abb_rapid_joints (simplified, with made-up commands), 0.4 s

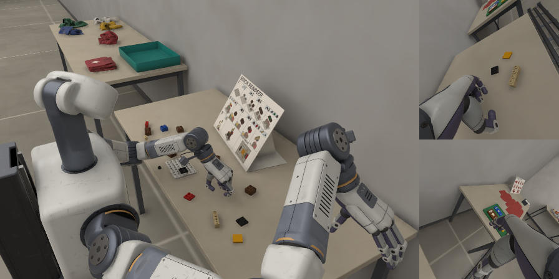R joints 134 65 -109 103 -106 111 -90, 498 -438 328, 0 0 -100, 42 -91 0, 96, tips 15 -12 123, 21 106 124, 4 106 125, -13 107 122, -28 104 102. L joints 38 38 -39 116 64 -79 -9, 484 109 41, 0 1 -100, -48 88 0, 25, tips 17 -19 106, 16 -75 108, 6 -44 74, -10 -40 66, -22 -39 60. Torso joints 595. Base. Camera 25 -700 853, 39 75 -53, 88 -48 -2
T_ROB_R: MoveAbsJ [134.2,64.9,-109.0,103.1,-106.4,111.3,-89.7], v10, fine, tool0;
T_ROB_R: g_MoveTo 96.0;
T_ROB_R: Set_thumb [15.0,-12.0,123.1];
T_ROB_R: Set_index [21.1,105.6,124.2];
T_ROB_R: Set_middle [4.0,106.3,125.3];
T_ROB_R: Set_ring [-12.5,106.7,121.6];
T_ROB_R: Set_little [-28.1,104.4,102.2];
T_ROB_L: MoveAbsJ [38.2,38.5,-38.6,115.6,63.9,-78.9,-9.3], v10, fine, tool0;
T_ROB_L: g_MoveTo 25.0;
T_ROB_L: Set_thumb [16.5,-19.2,106.5];
T_ROB_L: Set_index [16.3,-74.6,107.6];
T_ROB_L: Set_middle [6.5,-43.8,74.2];
T_ROB_L: Set_ring [-9.6,-40.0,66.3];
T_ROB_L: Set_little [-21.7,-39.2,59.7];
Set_torso [595.1];
Set_base [0.0,0.0,0.0];

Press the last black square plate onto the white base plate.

T_ROB_R: MoveAbsJ [134.3,64.9,-108.9,103.2,-106.3,111.4,-89.6], v10, fine, tool0;
T_ROB_L: MoveAbsJ [47.3,23.0,-47.9,99.8,69.3,-80.7,-27.4], v300, fine, tool0;
T_ROB_L: g_MoveTo 24.9;
T_ROB_L: Set_thumb [16.6,-18.8,106.6];
T_ROB_L: Set_index [16.9,-74.2,107.5];
T_ROB_L: Set_middle [6.5,-43.5,73.9];
T_ROB_L: Set_ring [-9.6,-40.0,65.6];
T_ROB_L: Set_little [-21.6,-39.2,59.3];
